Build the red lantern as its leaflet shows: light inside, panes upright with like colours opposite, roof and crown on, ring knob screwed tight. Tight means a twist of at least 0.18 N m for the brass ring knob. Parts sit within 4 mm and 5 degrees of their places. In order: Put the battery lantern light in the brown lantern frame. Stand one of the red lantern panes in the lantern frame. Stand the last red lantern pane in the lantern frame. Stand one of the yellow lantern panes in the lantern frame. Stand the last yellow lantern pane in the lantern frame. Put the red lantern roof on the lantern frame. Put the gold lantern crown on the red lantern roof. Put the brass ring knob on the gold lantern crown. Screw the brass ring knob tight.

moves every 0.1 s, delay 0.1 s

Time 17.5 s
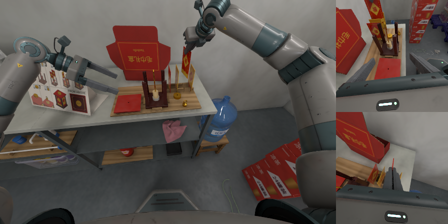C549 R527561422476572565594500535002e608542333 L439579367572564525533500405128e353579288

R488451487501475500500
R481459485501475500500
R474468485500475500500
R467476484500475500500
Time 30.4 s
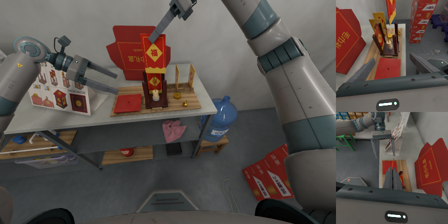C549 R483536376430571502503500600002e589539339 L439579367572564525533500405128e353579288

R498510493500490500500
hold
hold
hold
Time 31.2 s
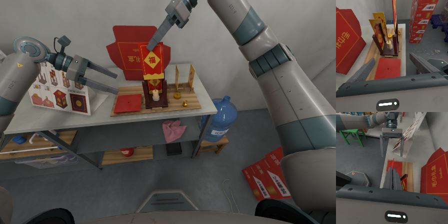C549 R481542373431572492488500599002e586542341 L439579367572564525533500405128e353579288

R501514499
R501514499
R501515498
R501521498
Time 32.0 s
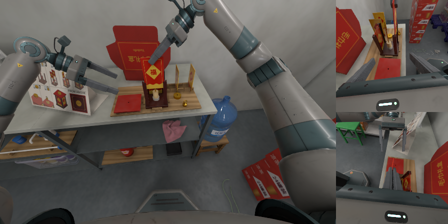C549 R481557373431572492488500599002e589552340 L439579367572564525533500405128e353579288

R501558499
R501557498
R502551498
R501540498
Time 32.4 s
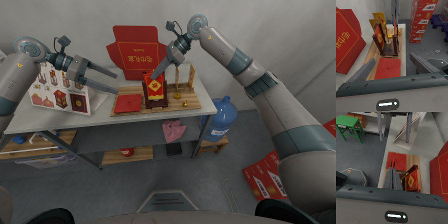C549 R481576373431571492488500599002e593564339 L439579367572564525533500405128e353579288

R501528499
R501515499
hold
hold
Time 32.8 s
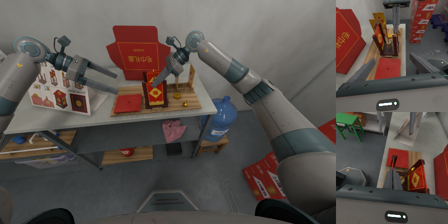C549 R481585373430571491488500599002e594571337 L439579367572564525533500405128e353579288

hold
R501501499500500500530
hold
R501500499
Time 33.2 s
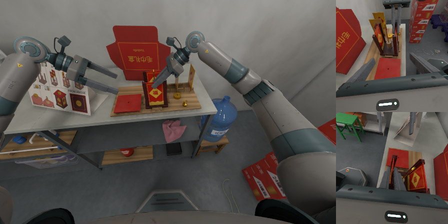C549 R481586373430571492488500599029e594572337 L439579367572564525533500405128e353579288

hold
R504492499
R508481500
R512472502500504500500
R514469504500510500500
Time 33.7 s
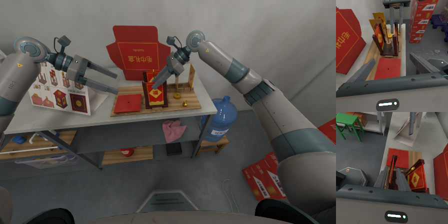C549 R482584373430571492488500599032e595571337 L439579367572564525533500405128e353579288

R515472506500516500500
R515477510500521500500
R517483515500523500500
R518488519500524501500
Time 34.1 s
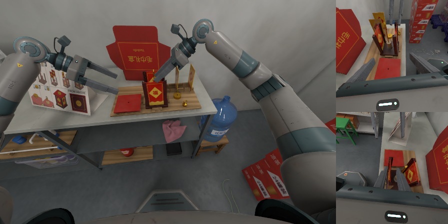C549 R486575375430572502503500600032e600565336 L439579367572564525533500405128e353579288

R519492522500524501500
R519495525500524500500
R519498527500525500500
R519500528500525500500
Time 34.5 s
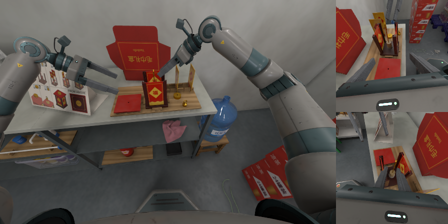C549 R492572382433571521530500596032e605562334 L439579367572564525533500405128e353579288

R519502529500525500500
R520503530500524500500
R520503530501524500500
R521503529501524500500
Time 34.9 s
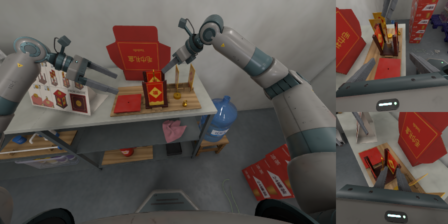C549 R498573392441572538555501584032e607560333 L439579367572564525533500405128e353579288

R521503529501525500500e497493502
R521503529500525500500e495493503
R521503529500525500500e490494505
R520503529500524500500
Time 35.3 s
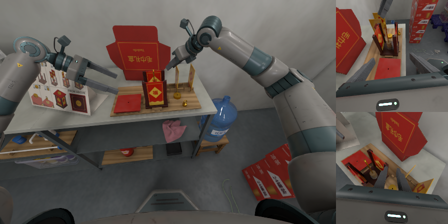C549 R504574401452571551573500568032e607558334 L439579367572564525533500405128e353579288

R520504528501524499500
R519504526501524499500
R518505523501525500500
R517506521500525500500
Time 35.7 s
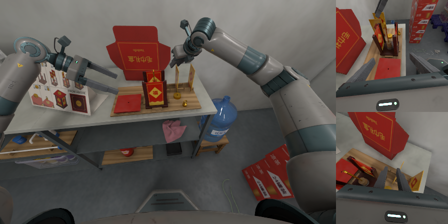C549 R511576412470572563590500543032e603558335 L439579367572564525533500405128e353579288

R514507516500523500500
R511506511500519500500
R506504506501513500500
hold
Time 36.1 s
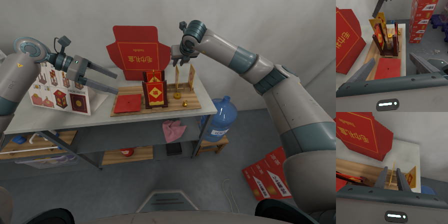C549 R515578418487572568598500518032e597557338 L439579367572564525533500405128e353579288

hold
hold
hold
hold
hold
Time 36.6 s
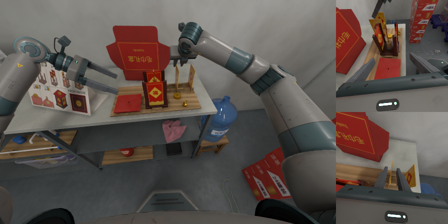C549 R516579419492571570599500512032e595557338 L439579367572564525533500405128e353579288

hold
R501499499
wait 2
R500507501
R500514503
R500522505
R500524506
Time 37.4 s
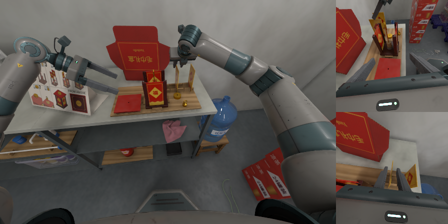C549 R516581419492571570599500512032e595559338 L439579367572564525533500405128e353579288

R500522506
R501517506500500500500
R501510504
hold
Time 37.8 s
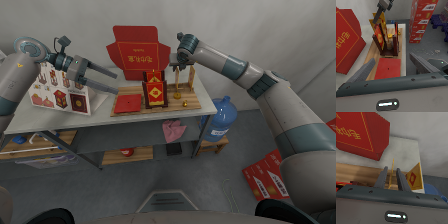C549 R515589422492572569599500512032e594563338 L439579367572564525533500405128e353579288

hold
hold
R501499499500500500468
hold
hold
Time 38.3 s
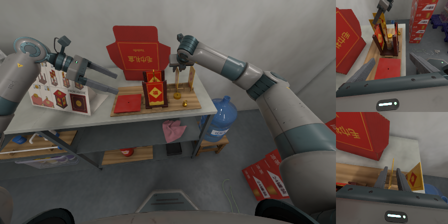C549 R515590422492572569599500512023e594564338 L439579367572564525533500405128e353579288

hold
R501493499
R501482499
R500466497
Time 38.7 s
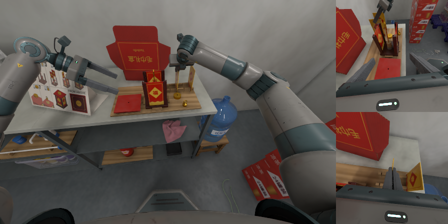C549 R515589422492572569599500512002e594563338 L439579367572564525533500405128e353579288

R499451495
R496441490
R491437484
R487437478
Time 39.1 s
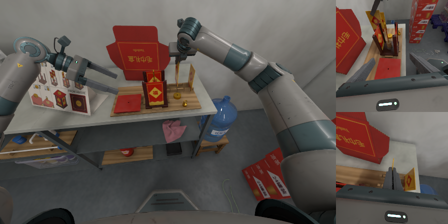C549 R514574421492572569599500512002e593556339 L439579367572564525533500405128e353579288

R485438475
R484439473
R483441471
R482443468
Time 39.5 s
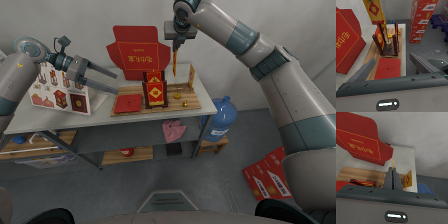C549 R509554413492572569599500512002e588544340 L439579367572564525533500405128e353579288

R479448464e480460498
R475459458e484456495
R472474453e488455492
R474492456e491466493
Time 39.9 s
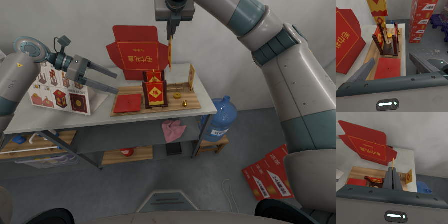C549 R502538401492571570599500512002e582530340 L439579367572564525533500405128e353579288

R482508467e494485497
R490515480e497498500
hold
hold
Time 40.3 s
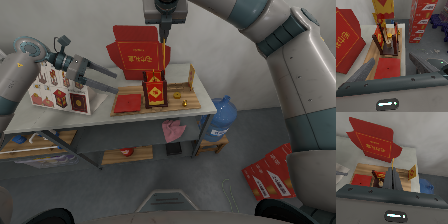C549 R496540391492571570599500512002e580522338 L439579368572564525533500405128e353579288

hold
hold
hold
R501505499
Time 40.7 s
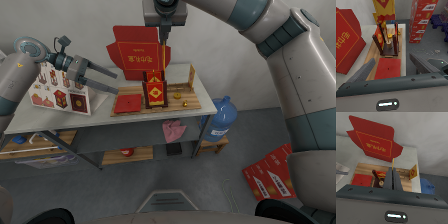C549 R495541391492572569599500512002e580522338 L439579367572564525533500405128e353579288

R501511499
R501514499
R501514499
R502513499
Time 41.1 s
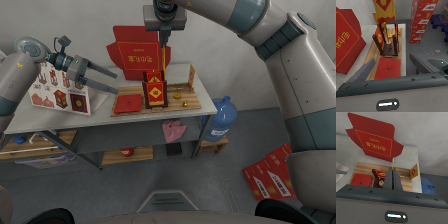C549 R495544391492572569599500512002e580524339 L439579367572564525533500405128e353579288

R502515499500499500500
R501521499
R501529499
R501540499
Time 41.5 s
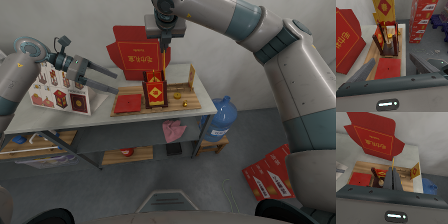C549 R495550391491572569599500513002e582527339 L439579367572564525533500405128e353579288

R501549499
R501556499
R501559498
R501557498
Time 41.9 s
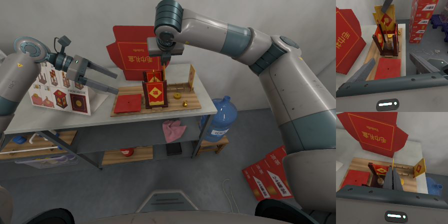C549 R495567391491572569599500513002e583537341 L439579367572564525533500405128e353579288

R501552498
R501540498
R501527498
R501515498
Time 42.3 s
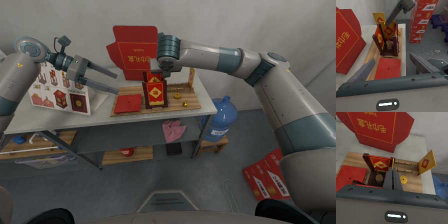C549 R495582391491572569599500513002e585548341 L439579367572564525533500405128e353579288

hold
hold
hold
R501500499500500500530
hold
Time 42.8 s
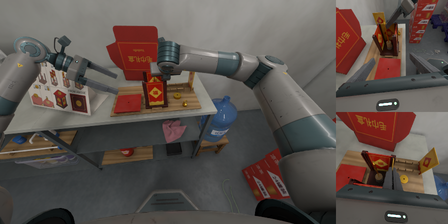C549 R495585391491572569599500513002e585551342 L439579367572564525533500405128e353579288

hold
R501499499
R502492496
R502480492
